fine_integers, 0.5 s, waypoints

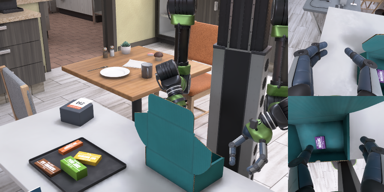R 463 -73 133, 22 -6 -97, -28 -96 -1, 121, tips 0 -69 146, 12 69 147, -12 69 147. L 601 248 179, 71 -14 -69, -19 -98 0, 44, tips 0 31 145, 12 -30 147, -12 -30 147. Base. Camera 1557 489 825, -78 -48 -40, -52 85 -1
46328,-7272,13306,30611,-4453,3615,12062,0,-6909,14561,1152,6850,14693,-1152,6875,14671,60085,24783,17858,28108,-2680,11966,4387,0,3109,14525,1152,-3008,14662,-1151,-2969,14704,0,0,0

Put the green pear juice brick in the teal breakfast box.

45215,-24316,13363,30084,-4302,5746,12233,0,-7079,14533,1151,6840,14672,-1152,6865,14651,60085,24756,17871,28121,-2678,11965,4433,0,3102,14530,1152,-3019,14655,-1151,-2979,14697,3,17,1
